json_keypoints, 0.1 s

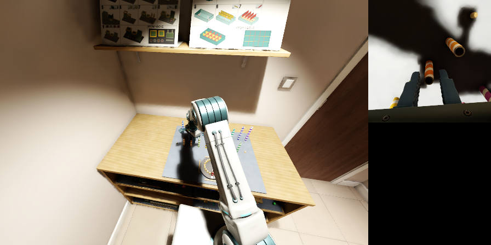R 584 227 865, 0 -1 -100, 68 73 -1, 28. Base. Camera 6 167 1549, 73 15 -66, 20 -98 0
{"arm": {"points": [583.7, 227.4, 984.6, 567.3, 209.1, 864.7, 599.8, 244.3, 864.5]}, "base": [0.0, 0.0, 0.000]}

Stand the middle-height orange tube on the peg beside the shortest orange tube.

{"arm": {"points": [583.1, 227.1, 985.2, 567.2, 209.0, 865.2, 599.8, 244.2, 865.2]}, "base": [-0.2, 0.0, 0.000]}
